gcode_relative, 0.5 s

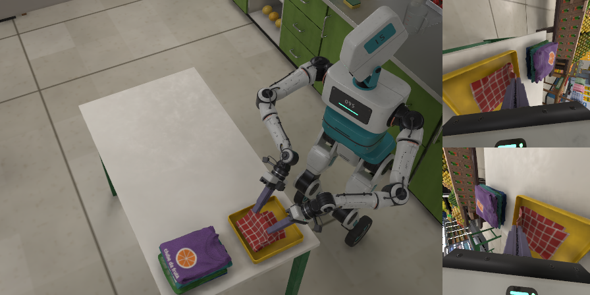R 693 -12 907, 76 5 -65, -65 19 -74, 3. L 723 96 909, 62 -45 -65, 64 -19 74, 3. Base. Camera 1506 639 2557, -44 -46 -77, -72 69 -1

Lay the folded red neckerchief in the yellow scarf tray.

T1 G91 G1 X-24.8 Y4.6 Z-25.7 A1.0 B3.5 C0.0 S0.0
T2 G91 G1 X-23.8 Y4.5 Z-25.5 A1.1 B3.6 C0.2 S0.0
